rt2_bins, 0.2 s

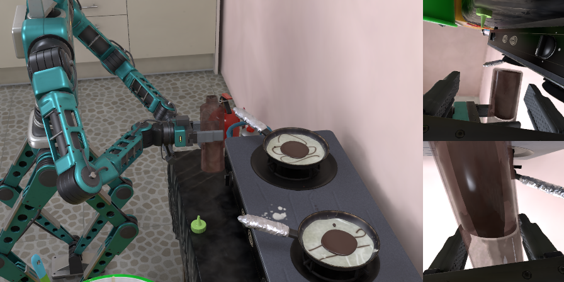R 477 -237 857, 100 -5 -1, 5 97 -22, 69. L 407 -166 745, 21 -97 -8, 98 21 0, 94. Camera 182 -1557 1752, 17 81 -57, 98 -19 2

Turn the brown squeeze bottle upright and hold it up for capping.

0 110 132 113 152 126 132 94 128 128 128 128 128 128 0
